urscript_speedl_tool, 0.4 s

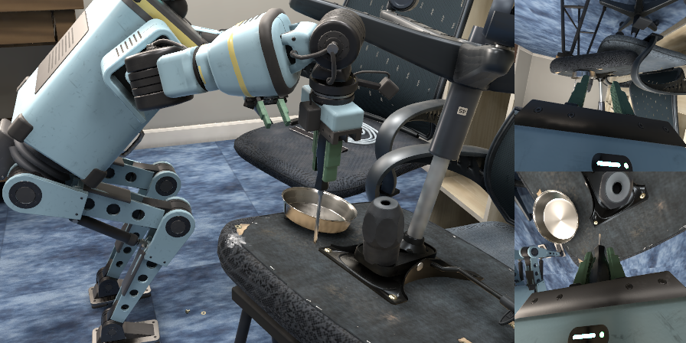R 111 394 809, -1 100 8, 36 8 -93, 26. L 57 521 1331, 29 50 -82, 94 0 34, 40. Camera 1227, 1 44 90, 100 -1 0

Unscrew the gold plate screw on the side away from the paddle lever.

speedl(in_tool([0.016, -0.003, 0.005, -0.02, -0.03, 0.13]), a=5) # right
rq_move(255) # right
speedl(in_tool([0.000, 0.000, 0.000, 0.00, 0.00, 0.00]), a=5) # left
rq_move(161) # left
